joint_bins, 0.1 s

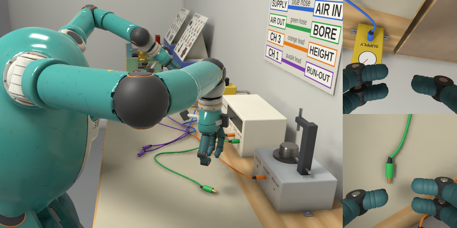R joints 87 73 -68 113 91 -84 3, 455 -229 87, 6 2 -100, 55 83 5, 23, tips 0 -21 130, 12 20 130, -12 19 130. L joints 66 105 -52 138 51 -68 -6, 467 384 172, 70 23 -68, -28 96 4, 23, tips 0 20 129, 12 -20 131, -12 -19 130. Torso joints 462. Base. Camera 236 -1039 512, 13 93 -34, 99 -13 2

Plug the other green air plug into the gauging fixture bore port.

124 127 127 126 126 131 127 47 128 128 128 128 128 128 128 128 128 128 128 128 128 128 128 128 46 128 128 128 128 128 128 128 128 128 128 128 128 128
